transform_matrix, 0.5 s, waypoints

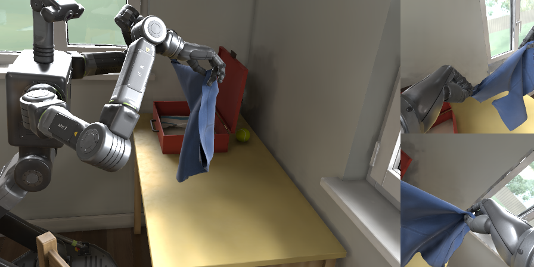R 497 -304 482, 42 3 -91, 89 17 42, 0, tips 22 64 115, 21 86 129, 4 43 124, -13 69 122, -27 71 110. L 448 8 463, 32 -50 -80, -90 9 -42, 0, tips 15 -43 124, 24 -48 125, 5 -48 127, -13 -47 122, -28 -49 109. Base. Camera 225 -1330 818, 22 88 -43, 97 -21 8
right matrix: -0.170 0.890 0.423 0.497 0.984 0.173 0.030 -0.304 -0.046 0.422 -0.906 0.482; gripper: 0.000; thumb: 0.022 0.064 0.115; index: 0.021 0.086 0.129; middle: 0.004 0.043 0.124; ring: -0.013 0.069 0.122; little: -0.027 0.071 0.110
left matrix: -0.283 -0.903 0.323 0.448 -0.860 0.090 -0.502 0.008 0.425 -0.420 -0.802 0.463; gripper: 0.000; thumb: 0.015 -0.043 0.124; index: 0.024 -0.048 0.125; middle: 0.005 -0.048 0.127; ring: -0.013 -0.047 0.122; little: -0.028 -0.049 0.109
base: 0.000 0.000 0.000

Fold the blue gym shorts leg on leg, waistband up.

right matrix: -0.128 0.901 0.415 0.478 0.991 0.132 0.020 -0.288 -0.037 0.413 -0.910 0.480; thumb: 0.018 0.065 0.115; index: 0.021 0.088 0.128; middle: 0.005 0.040 0.122
left matrix: -0.301 -0.905 0.300 0.454 -0.854 0.116 -0.507 0.025 0.424 -0.409 -0.808 0.458; thumb: 0.018 -0.068 0.113; index: 0.019 -0.033 0.118; middle: 0.005 -0.040 0.122; ring: -0.013 -0.048 0.122
